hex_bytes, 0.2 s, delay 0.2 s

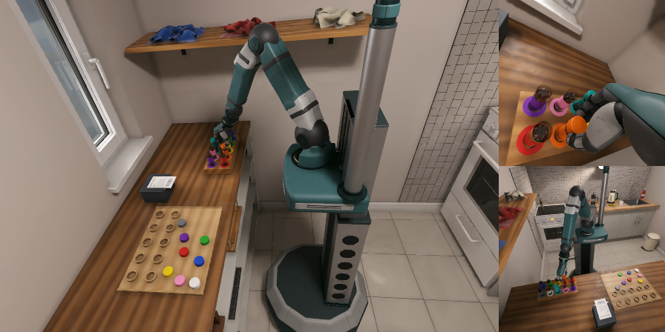R -203 751 1120, 4 100 -8, -70 8 71, 30, tips 15 23 124, 21 67 126, 4 67 125. Base. Camera 870, -6 62 78, 100 10 0

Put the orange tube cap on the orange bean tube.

8008008008008008009358027DF80180082180280081E802800800800
